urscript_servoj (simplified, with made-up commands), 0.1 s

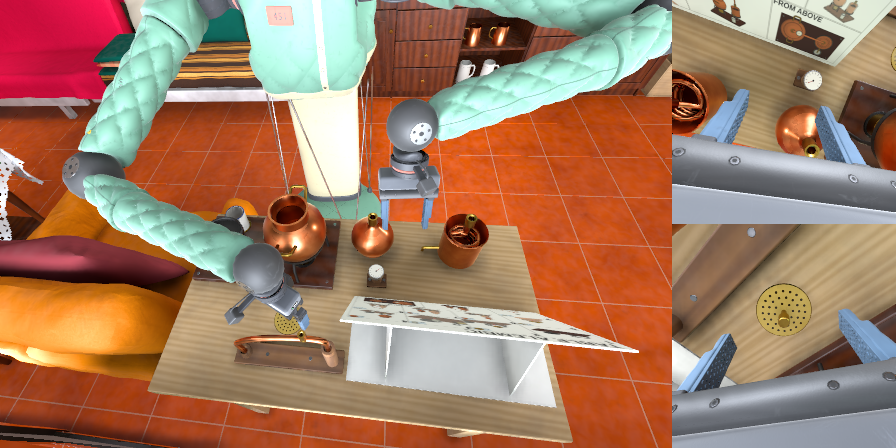R joints 61 29 -76 97 -115 92 96, 761 -36 62, 0 0 -100, -52 -85 0, 110. L joints 85 61 -97 133 -118 78 76, 620 238 202, 31 0 -95, 0 -100 0, 72. Torso joints 709. Camera 1022 148 762, -58 -8 -81, -3 100 -8
right: servoj([1.0702, 0.5047, -1.3196, 1.6929, -2.0101, 1.6119, 1.6704])
right: rq_move(0)
left: servoj([1.4869, 1.0639, -1.6951, 2.3222, -2.0553, 1.3686, 1.3230])
left: rq_move(88)
set_torso([0.709])

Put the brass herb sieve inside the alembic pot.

right: servoj([1.0668, 0.5038, -1.3220, 1.6882, -2.0133, 1.6079, 1.6679])
right: rq_move(93)
